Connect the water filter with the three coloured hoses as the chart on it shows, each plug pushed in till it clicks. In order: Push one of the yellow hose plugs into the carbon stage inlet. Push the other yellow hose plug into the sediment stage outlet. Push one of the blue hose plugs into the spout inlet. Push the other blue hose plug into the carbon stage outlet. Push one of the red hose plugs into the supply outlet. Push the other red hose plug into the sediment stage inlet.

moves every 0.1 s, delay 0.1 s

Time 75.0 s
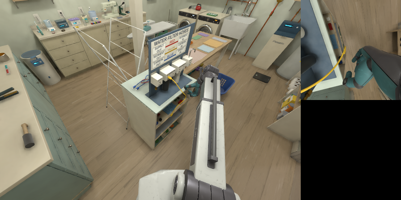C548 R572657408417554514553584488015t517524604i517572605m506536587r492532578l482532570e590606378 E500549

R510519491490512511500
R510520491490512511500
R510521491490512510500
R508522492490511510500
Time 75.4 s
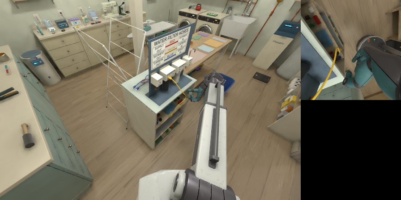C548 R576665404413543522535588467015t517524604i517572605m506536587r492532578l482532570e598616377 E500549

R507522493491511511500
R506522494491511511500
R505522495491511510500
R504521496491510509500
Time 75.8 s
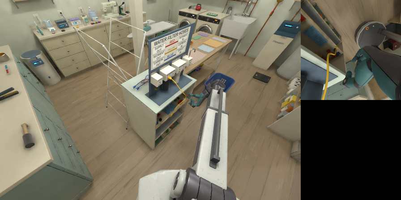C548 R579673402411533532514586451015t517524604i517572605m506536587r492532578l482532570e606627374 E500549

R503519497492509508500
R502515499494507507500
R501509500496504504500
hold
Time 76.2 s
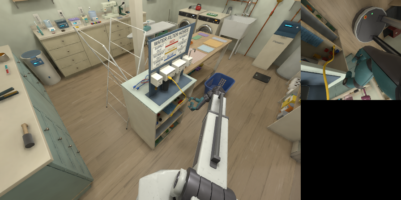C548 R580680401412527540498581442015t517524604i517572605m506536587r492532578l482532570e611638373 E500549

hold
hold
R500507500498503503500
R501515500495506506500
R500521500492509509500
